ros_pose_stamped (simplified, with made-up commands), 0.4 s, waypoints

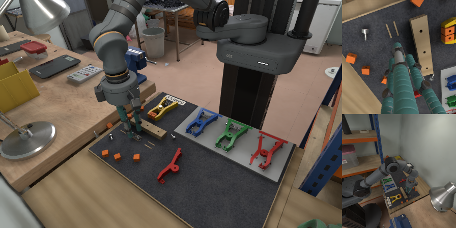R 598 -161 49, 0 0 -100, -91 -41 0, 28. Base. Camera 902 260 529, -59 -48 -65, -59 81 -7
pose: {position: {x: 0.5984, y: -0.1610, z: 0.0490}, orientation: {x: 0.838, y: -0.545, z: -0.003, w: 0.000}}
gripper: {position: 0.0279}
base: {forward: 0.0000, left: 0.0000, turn_left: 0.000}

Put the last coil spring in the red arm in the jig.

pose: {position: {x: 0.5988, y: -0.1601, z: 0.0413}, orientation: {x: 0.872, y: -0.489, z: -0.001, w: 0.000}}
base: {forward: 0.0000, left: -0.0001, turn_left: 0.000}
